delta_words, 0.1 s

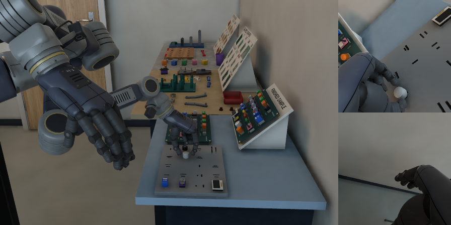R -123 257 484, 0 100 0, 90 0 -45, 96, tips 15 -12 123, 21 106 124, 4 106 125, -13 107 122, -28 104 102. L 40 524 950, 4 100 -1, -99 4 13, 14, tips 15 -26 124, 15 -68 126, 6 -43 74, -10 -40 66, -22 -39 59. Base. Camera 1355, -1 38 93, 100 3 0

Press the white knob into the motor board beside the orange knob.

R right 0 L down 3 near 1 close 7t500496501i501507500m500500500r500500499l500500499 B500500500
